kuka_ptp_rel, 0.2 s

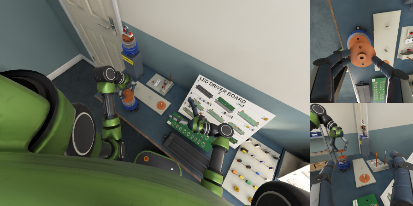R joints 4 -16 110 91 -102 4, 418 -11 221, 53 85 0, 85 -53 0, 126, tips 0 -75 146, 12 74 147, -12 74 147. L joints 24 -3 130 33 -100 138, 429 314 183, 1 0 -100, 86 -52 1, 49, tips 0 33 145, 12 -33 146, -12 -33 147. Torso joints 662. Camera 92 22 848, 43 15 -89, 33 -94 0

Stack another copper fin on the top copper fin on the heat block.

L: PTP_REL {A1 0.37, A2 -0.05, A3 -0.17, A4 0.15, A5 0.02, A6 -0.37}
L: GRIP(34.3)
